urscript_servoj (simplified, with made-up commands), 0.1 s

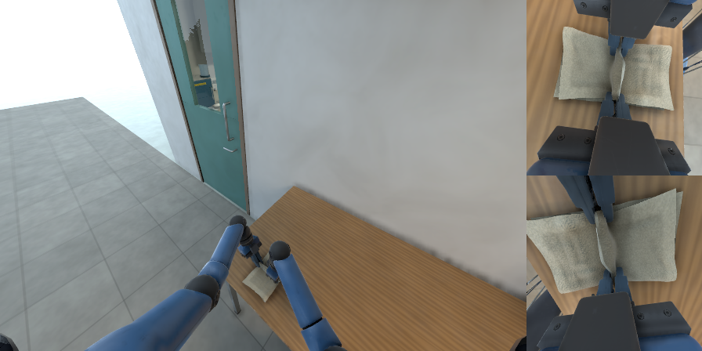R joints -23 7 93 0 -100 -28, 450 -58 19, 1 1 -100, 77 -63 0, 9. L joints -11 32 49 29 -99 -123, 515 21 18, -38 -41 -83, -73 69 -1, 8. Torso joints 671. Base. Head 0 38. Camera 115 0 852, 79 0 -61, 0 -100 0
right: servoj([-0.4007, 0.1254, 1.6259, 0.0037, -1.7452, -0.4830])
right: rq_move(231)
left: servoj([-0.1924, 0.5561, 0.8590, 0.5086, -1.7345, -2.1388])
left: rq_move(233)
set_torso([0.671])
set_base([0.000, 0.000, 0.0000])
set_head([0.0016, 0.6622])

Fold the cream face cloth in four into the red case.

right: servoj([-0.3999, 0.1244, 1.6077, 0.0068, -1.7318, -0.4842])
right: rq_move(242)
left: servoj([-0.1947, 0.5607, 0.8262, 0.4998, -1.7137, -2.1453])
left: rq_move(243)
set_torso([0.681])
set_base([0.000, 0.000, 0.0001])
set_head([-0.0007, 0.6622])
